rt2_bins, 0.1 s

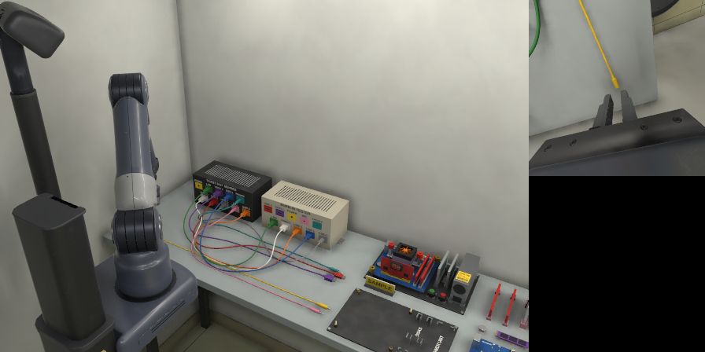R 350 312 869, 1 26 -97, -100 6 0, 17. Base. Camera -652 -841 1825, 74 47 -48, 54 -84 -1

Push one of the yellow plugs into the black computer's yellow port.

0 128 128 127 128 128 128 216 128 128 128
